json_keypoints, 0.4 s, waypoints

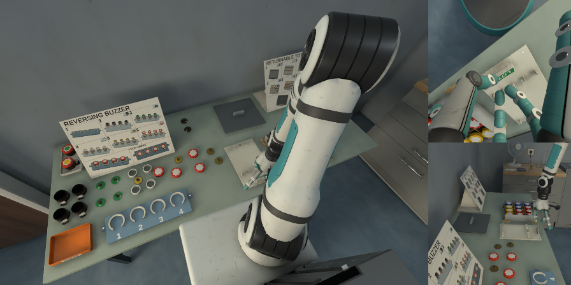R 309 -179 893, 0 0 -100, 100 4 0, 18, tips 0 -17 147, 113 -36 129, 10 14 147, -10 13 147, -109 -35 133. Base. Camera 10 162 1687, 55 -19 -82, -33 -95 0
{"arm": {"points": [308.6, -180.0, 1013.4, 290.1, -180.3, 893.4, 327.8, -178.6, 893.5], "thumb": [0.0, -16.9, 146.6], "index": [112.7, -36.5, 129.2], "middle": [9.7, 14.1, 146.5], "ring": [-9.7, 13.5, 146.6], "little": [-109.2, -35.3, 132.6]}, "base": [0.0, 0.0, 0.000]}

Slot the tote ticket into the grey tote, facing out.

{"arm": {"points": [311.9, -178.8, 984.9, 292.8, -180.1, 865.0, 330.4, -178.1, 864.9], "thumb": [0.0, -16.2, 146.3], "index": [113.1, -36.5, 128.8], "middle": [9.7, 13.4, 146.7], "ring": [-9.5, 12.8, 145.9], "little": [-112.4, -36.2, 129.4]}, "base": [-0.1, -0.1, 0.000]}
